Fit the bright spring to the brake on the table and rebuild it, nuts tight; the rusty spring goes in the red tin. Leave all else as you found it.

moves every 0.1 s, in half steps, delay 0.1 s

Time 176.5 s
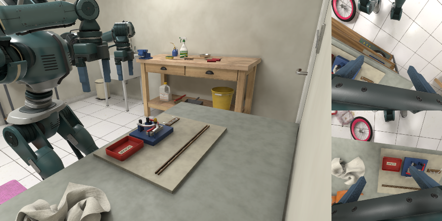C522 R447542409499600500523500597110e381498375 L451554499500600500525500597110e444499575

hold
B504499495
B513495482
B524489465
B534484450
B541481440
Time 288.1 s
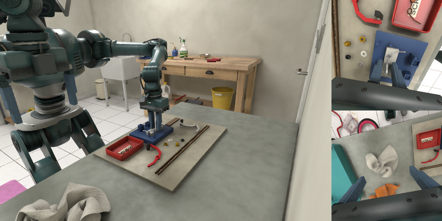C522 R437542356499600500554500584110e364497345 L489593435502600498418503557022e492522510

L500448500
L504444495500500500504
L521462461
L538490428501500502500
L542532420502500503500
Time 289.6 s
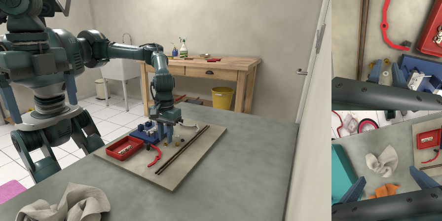C522 R437542356499600500554500584110e364497345 L499597416500600500418500557026e488526489

L500520500e498502491
L500512500e499498496
hold
hold
hold
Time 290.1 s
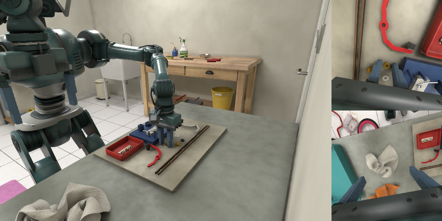C522 R437542356499600500554500584110e364497345 L499601415500600500418500557026e488528488

L500500500500500500483
hold
hold
hold
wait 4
L500486500
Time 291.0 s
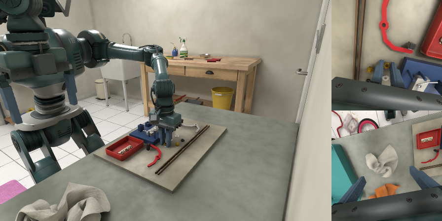C522 R437542356499600500554500584110e364497345 L499601415500600500418500557017e488528488

L498466501
L495436509
L489416521
L475418547
L462434569
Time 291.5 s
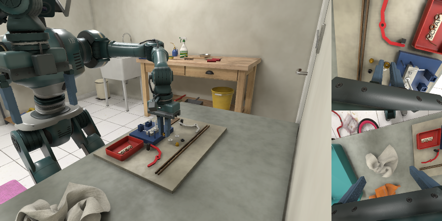C522 R437542356499600500554500584110e364497345 L497589418500600500418500557017e489521492

L460466576
L466496567
L481512540
L493516513
L498512501
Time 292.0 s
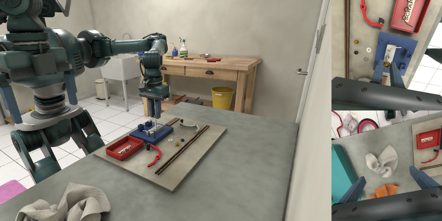C522 R437542356499600500554500584110e364497345 L489581434500600500418500557017e492516509

hold
hold
hold
L500502500
L502506499
L502510499
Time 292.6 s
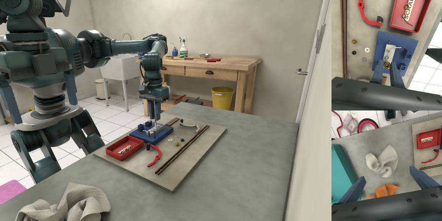C522 R437542356499600500554500584110e364497345 L489582434500600500418500557017e492517509

L500510500
L500510500
L501510502
L500510500
L500510500
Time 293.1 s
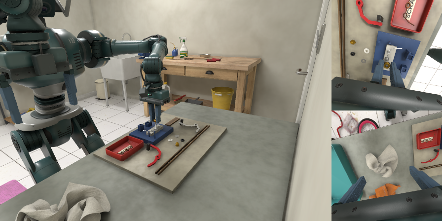C522 R437542356499600500554500584110e364497345 L489585434500600500418500557017e492518509

L500512500
L500512500
L500510500
L500510500
L500510500
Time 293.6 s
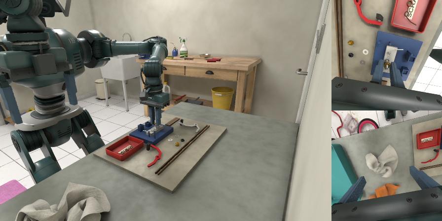C522 R437542356499600500554500584110e364497345 L489588434500600500418500557017e492520509

L500512500
L500512500
L500510500
L500510500
L500510500
